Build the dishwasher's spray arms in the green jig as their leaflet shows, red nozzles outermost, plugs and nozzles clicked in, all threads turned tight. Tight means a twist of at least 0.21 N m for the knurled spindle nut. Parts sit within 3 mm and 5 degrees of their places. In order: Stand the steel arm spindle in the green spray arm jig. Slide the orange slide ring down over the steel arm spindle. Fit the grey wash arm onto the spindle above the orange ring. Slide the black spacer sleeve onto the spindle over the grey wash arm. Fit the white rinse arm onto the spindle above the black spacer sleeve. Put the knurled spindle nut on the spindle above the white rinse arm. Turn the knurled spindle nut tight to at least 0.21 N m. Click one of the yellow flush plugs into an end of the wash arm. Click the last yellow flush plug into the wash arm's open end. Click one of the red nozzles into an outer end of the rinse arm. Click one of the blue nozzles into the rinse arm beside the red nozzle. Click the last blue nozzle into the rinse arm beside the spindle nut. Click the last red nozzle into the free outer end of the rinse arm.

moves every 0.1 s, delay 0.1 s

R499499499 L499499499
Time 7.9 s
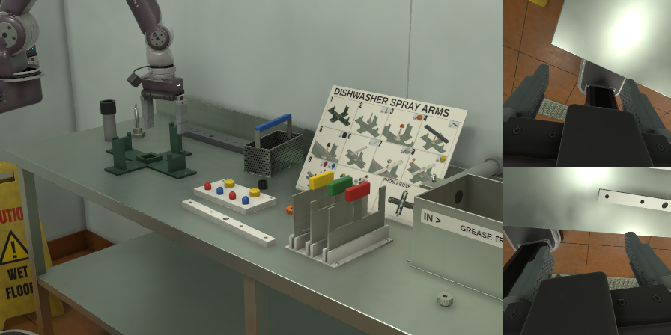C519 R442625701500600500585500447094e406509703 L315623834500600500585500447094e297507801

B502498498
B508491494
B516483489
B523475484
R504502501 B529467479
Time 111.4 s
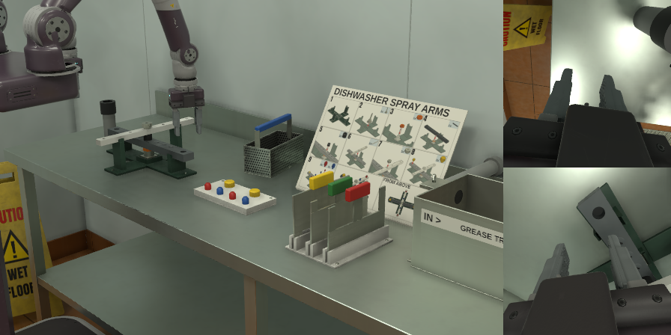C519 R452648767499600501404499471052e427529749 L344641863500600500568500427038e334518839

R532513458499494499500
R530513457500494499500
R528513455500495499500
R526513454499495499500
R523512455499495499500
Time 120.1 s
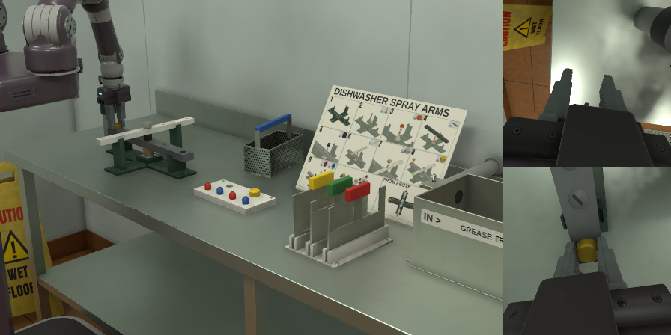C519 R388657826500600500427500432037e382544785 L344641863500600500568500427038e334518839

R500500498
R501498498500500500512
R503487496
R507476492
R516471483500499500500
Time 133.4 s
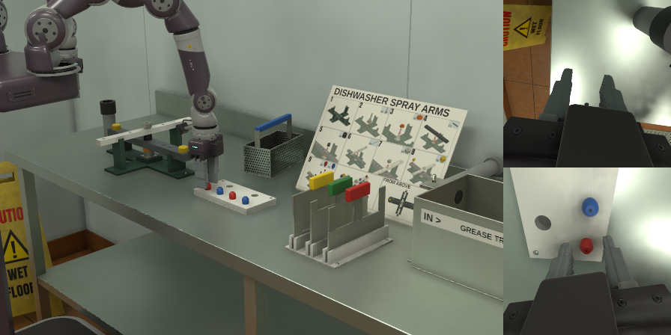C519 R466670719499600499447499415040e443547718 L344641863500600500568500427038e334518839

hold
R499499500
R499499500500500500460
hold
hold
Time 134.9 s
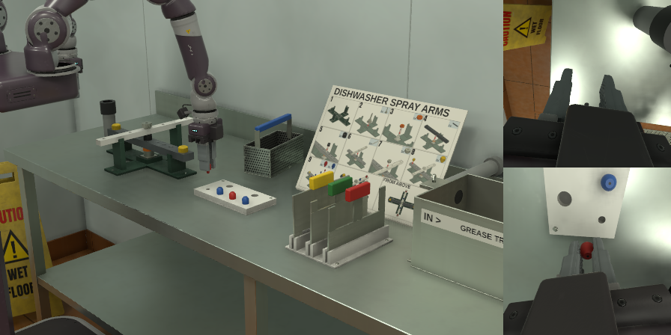C519 R466659729500600499447499415016e440539724 L344641863500600500568500427038e334518839

R493488551
R492489551
R491489550
R489489550
R488489550
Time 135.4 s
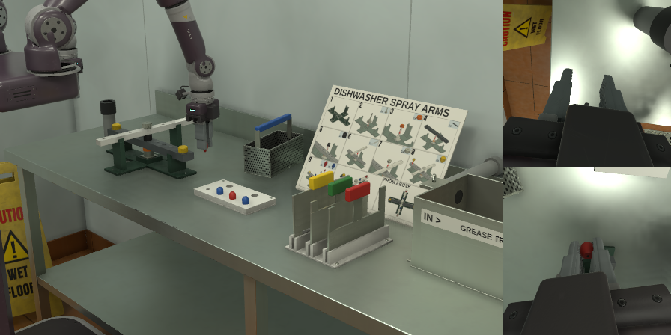C519 R463654754500600498447499415016e434535742 L344641863500600500568500427038e334518839

R487489550
R487489550
R486489550
R486489550
R485489549
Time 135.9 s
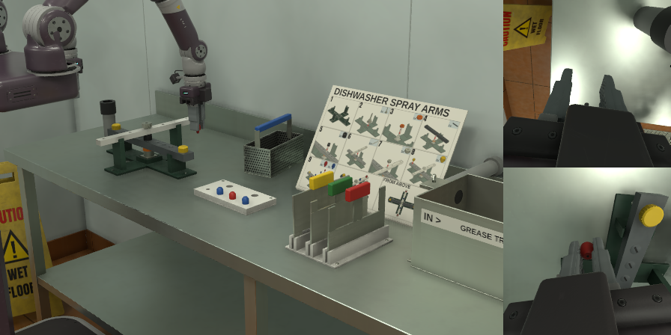C519 R456647785500600498447499415016e425534757 L344641863500600500568500427038e334518839

R484489548
R484489548
R485490546
R486493541
R489496532
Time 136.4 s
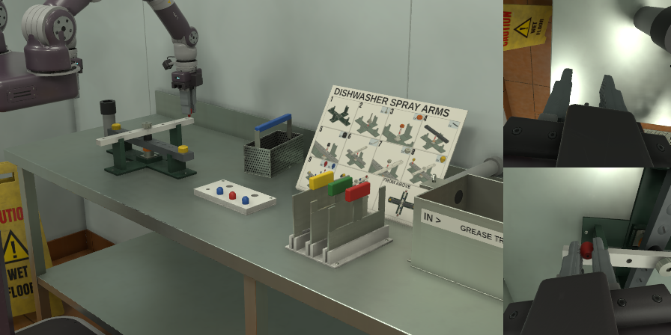C519 R448641811500600498447499415016e417537770 L344641863500600500568500427038e334518839

R493498521
R496498510
hold
hold
hold
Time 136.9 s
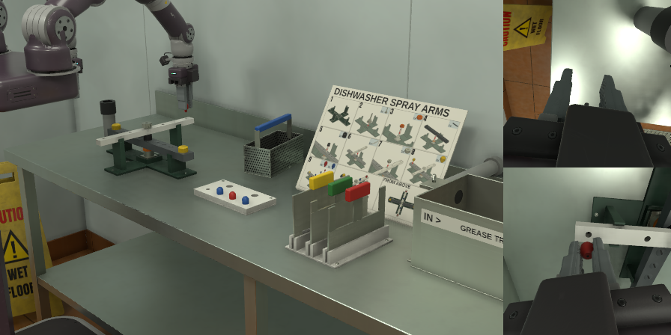C519 R445641819500600499447499415016e414541775 L344641863500600500568500427038e334518839

hold
hold
R501500497
hold
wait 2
R500505498
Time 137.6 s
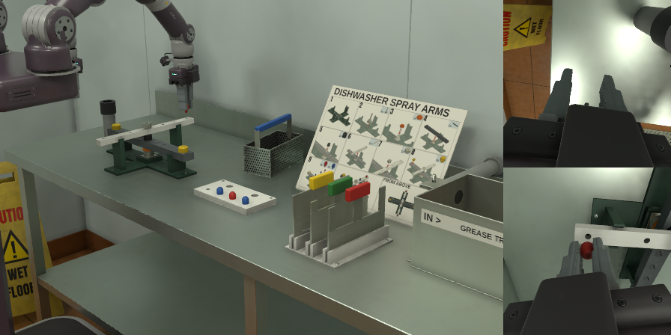C519 R445641819500600499447499415016e414541774 L344641863500600500568500427038e334518839

R500511497
R500511497
R500508498
R499505499
R499505498
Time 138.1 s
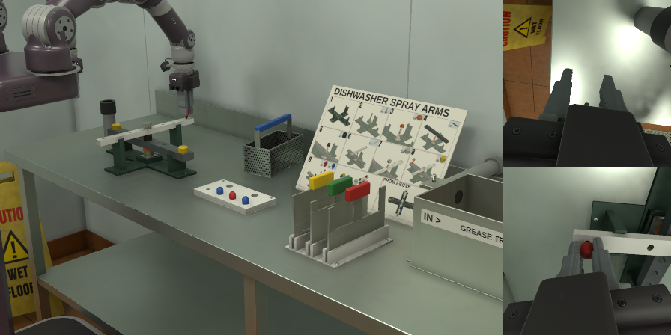C519 R445646818500600499447499415016e415544775 L344641863500600500568500427038e334518839

R500506498
R500508498
R500510498
R500510498
R500509498
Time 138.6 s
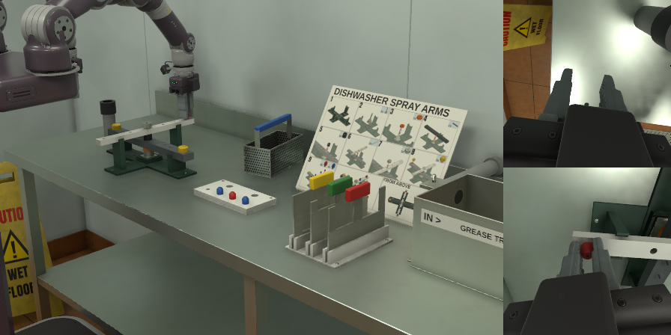C519 R445648818500600499447500415016e415546775 L344641863500600500568500427038e334519839

R499505497
R499501497
R499497498
R499496498
hold
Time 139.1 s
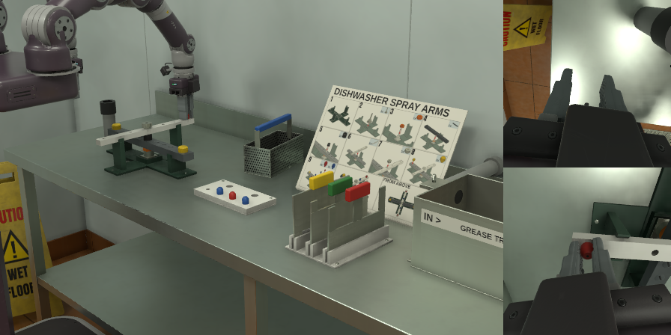C519 R445649818500600499447500415016e415546775 L344641863500600500568500427038e334519839

R500497498
hold
R500498498500500500514
hold
hold
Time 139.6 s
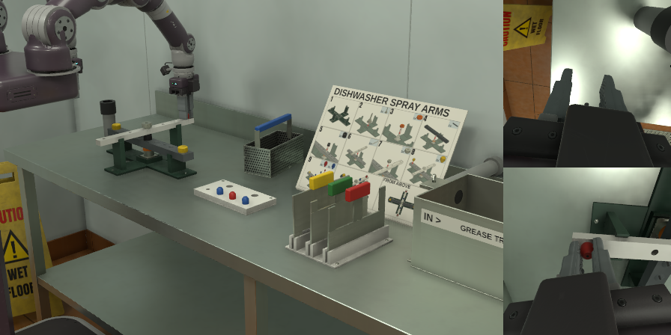C519 R445648818500600499447499415024e415546775 L344641863500600500568500427038e334518839

hold
R500497498500500500512
R501486495
R503477489
R507479472
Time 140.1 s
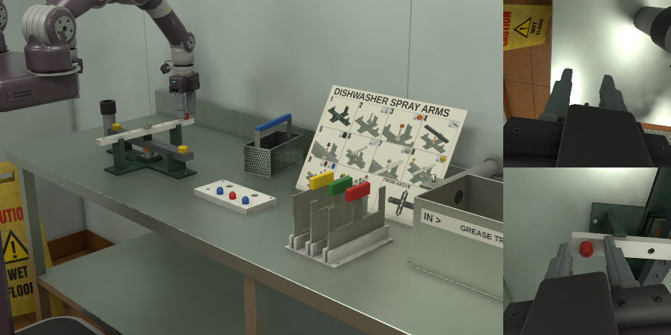C519 R445647818500600499447499415042e415543774 L344641863500600500568500427038e334518839

R511488456
R514498449
R514506447
R514510446
R514511446500500500500
